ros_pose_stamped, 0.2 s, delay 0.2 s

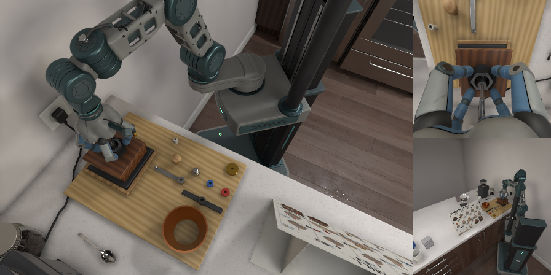R 548 232 1034, 0 0 -100, 100 7 0, 58, tips 0 -39 157, 39 0 158, 0 39 157, -38 0 157. Base. Camera 377 648 1699, -13 -49 -87, -97 24 1
pose: {position: {x: 0.5485, y: 0.2316, z: 1.0344}, orientation: {x: -0.681, y: -0.732, z: 0.000, w: 0.001}}
gripper: {position: 0.0583}
thumb: {thumb_x: 0.0000, thumb_y: -0.0388, thumb_z: 0.1569}
index: {index_x: 0.0392, index_y: 0.0000, index_z: 0.1579}
middle: {middle_x: 0.0000, middle_y: 0.0385, middle_z: 0.1574}
ring: {ring_x: -0.0385, ring_y: 0.0000, ring_z: 0.1572}
base: {forward: 0.0000, left: 0.0000, turn_left: 0.000}

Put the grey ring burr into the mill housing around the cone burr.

pose: {position: {x: 0.5487, y: 0.2316, z: 1.0934}, orientation: {x: -0.681, y: -0.732, z: 0.000, w: 0.001}}
gripper: {position: 0.0350}
thumb: {thumb_x: 0.0000, thumb_y: -0.0278, thumb_z: 0.1569}
index: {index_x: 0.0253, index_y: 0.0000, index_z: 0.1577}
middle: {middle_x: 0.0000, middle_y: 0.0256, middle_z: 0.1574}
ring: {ring_x: -0.0275, ring_y: 0.0000, ring_z: 0.1572}
base: {forward: -0.0002, left: 0.0000, turn_left: 0.000}
